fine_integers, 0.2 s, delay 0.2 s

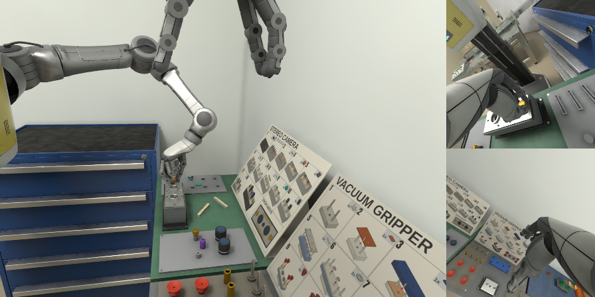R 570 -336 498, 0 0 -100, 100 0 0, 104, tips 9 -10 133, 25 112 135, 7 113 135, -11 113 131. L 528 229 88, 0 -2 -100, 98 21 0, 7, tips 17 -39 134, 27 -61 135, 5 -62 135, -11 -47 60. Base. Camera 516 -672 509, 19 93 -32, 98 -18 4
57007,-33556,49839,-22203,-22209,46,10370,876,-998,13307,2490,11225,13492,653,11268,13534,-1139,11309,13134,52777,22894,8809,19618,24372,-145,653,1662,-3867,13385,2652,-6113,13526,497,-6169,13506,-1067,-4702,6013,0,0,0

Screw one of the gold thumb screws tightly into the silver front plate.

56944,-33671,49828,-22193,-22205,40,10370,877,-993,13308,2491,11221,13493,655,11266,13535,-1140,11305,13136,52684,22781,8846,28522,13180,-46,0,1857,-6443,12292,2265,-4878,13022,584,-4934,12917,-1066,-4710,6015,-3,13,3
